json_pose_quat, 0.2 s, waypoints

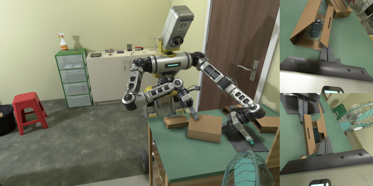R 498 -34 101, 77 19 -62, 63 -41 66, 1. L 529 88 19, -40 -63 -67, -84 54 0, 1. Base. Camera 1185 -507 638, -87 22 -44, 26 96 -4
{"right": {"position": [0.498, -0.034, 0.101], "rotation": [0.162, 0.733, 0.521, 0.407], "gripper": 0.001}, "left": {"position": [0.529, 0.088, 0.019], "rotation": [0.357, 0.437, -0.801, 0.197], "gripper": 0.001}, "base": [0.000, 0.000, 0.000]}

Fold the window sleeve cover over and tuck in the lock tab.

{"right": {"position": [0.498, -0.035, 0.101], "rotation": [0.155, 0.732, 0.525, 0.406], "gripper": 0.000}, "left": {"position": [0.530, 0.087, 0.016], "rotation": [0.355, 0.441, -0.800, 0.197], "gripper": 0.000}}
